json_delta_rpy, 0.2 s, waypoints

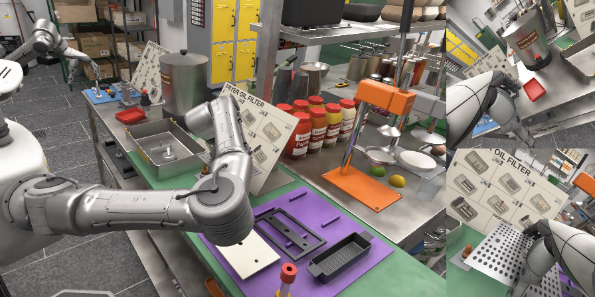R 593 -265 126, 6 9 -99, 98 -19 4, 104, tips 8 -16 129, 25 121 130, 6 119 132, -11 120 128. L 464 489 233, 0 0 -100, -100 0 0, 104, tips 9 10 133, 25 -112 135, 7 -113 135, -11 -113 131. Base. Camera -10 -840 676, 61 60 -51, 72 -69 4

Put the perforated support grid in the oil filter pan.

{"right": {"position": {"x": -3.8, "y": 56.8, "z": -3.8}, "rotation": {"roll": 0.0, "pitch": 0.1, "yaw": 0.2}, "thumb": {"thumb_x": -3.0, "thumb_y": 10.1, "thumb_z": 2.0}, "index": {"index_x": -1.0, "index_y": -8.1, "index_z": 2.7}, "middle": {"middle_x": 0.1, "middle_y": -5.0, "middle_z": 0.5}, "ring": {"ring_x": 0.2, "ring_y": -5.7, "ring_z": 1.8}}, "left": {"position": {"x": -0.3, "y": 0.2, "z": 0.0}, "rotation": {"roll": -0.1, "pitch": 0.0, "yaw": 0.0}}}
